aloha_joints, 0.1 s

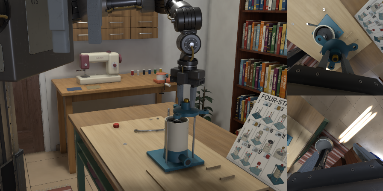R joints -19 135 28 111 -73 40 136, 425 -434 536, 0 0 -100, 0 -100 0, 110. L joints 99 26 -112 99 -71 5 49, 532 205 264, 1 0 -100, 92 -39 0, 35. Torso joints 930. Base. Camera 622 -880 579, -21 94 -26, 98 22 0
[1.723, 0.450, -1.956, 1.720, -1.236, 0.083, 0.860, 0.32, -0.334, 2.362, 0.491, 1.940, -1.280, 0.690, 2.378, 1.00, 0.930, 0.000, 0.000, 0.000]

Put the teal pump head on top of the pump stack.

[1.738, 0.565, -1.965, 1.849, -1.240, 0.055, 0.863, 0.25, -0.333, 2.356, 0.488, 1.945, -1.280, 0.683, 2.378, 1.00, 0.932, 0.000, 0.000, 0.000]
